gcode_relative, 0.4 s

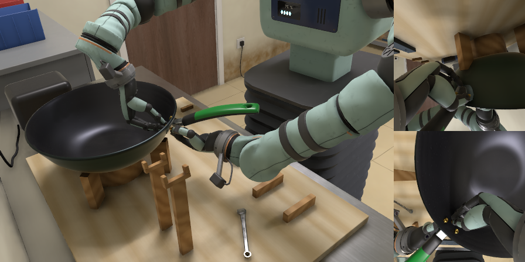R 498 -48 1005, -51 72 -46, 30 -36 -88, 0, tips 11 38 103, 18 44 105, 4 44 105. L 484 -35 996, 49 -73 48, 34 67 66, 0, tips 17 -30 90, 17 -46 92, 5 -36 56. Base. Camera 831 484 1397, -52 -65 -56, -75 66 -7

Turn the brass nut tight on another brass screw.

T2 G91 G1 X0.7 Y1.2 Z0.2 A-9.1 B14.9 C-7.6 S6.9
T2 M100 (thumb) -0.2 3.7 0.5
T2 M100 (index) 0.3 -5.4 0.2
